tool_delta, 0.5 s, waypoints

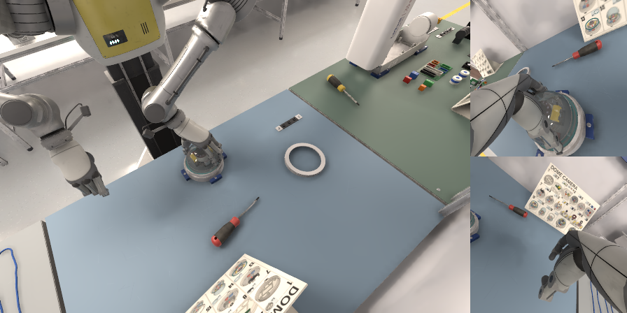R -390 562 321, 0 100 0, 59 0 -81, 23, tips 15 23 122, 17 78 124, 7 47 80, -11 43 71. L -143 646 468, -1 100 0, -95 0 31, 102, tips 9 9 133, 25 -108 136, 6 -111 136, -11 -107 132. Base. Camera 705, -3 81 59, 100 4 0

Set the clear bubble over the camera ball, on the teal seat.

R500500500500500500500t500500500m500500500r500500500 L500500501500500500501t500501500i500499500m500500500r500499500 B500500500
